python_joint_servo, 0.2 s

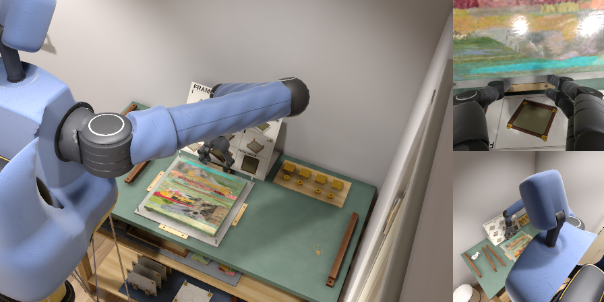R joints 87 37 -122 99 -56 -8 68, 714 -247 39, 0 0 -100, 14 99 0, 70, tips 0 -47 176, 15 46 178, -15 46 178. Torso joints 928. Base. Camera -646 -861 1571, 66 28 -70, 43 -90 5
arm.servo_j([1.518, 0.654, -2.134, 1.722, -0.986, -0.133, 1.180])
arm.gripper.move(0.070)
arm.move_thumb(0.000, -0.047, 0.176)
arm.move_index(0.015, 0.046, 0.178)
arm.move_middle(-0.015, 0.046, 0.178)
torso.move(0.928)
base.move(0.000, 0.000, 0.000)

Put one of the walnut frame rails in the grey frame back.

arm.servo_j([1.527, 0.656, -2.130, 1.726, -0.996, -0.126, 1.182])
arm.move_index(0.015, 0.045, 0.178)
arm.move_middle(-0.015, 0.045, 0.178)
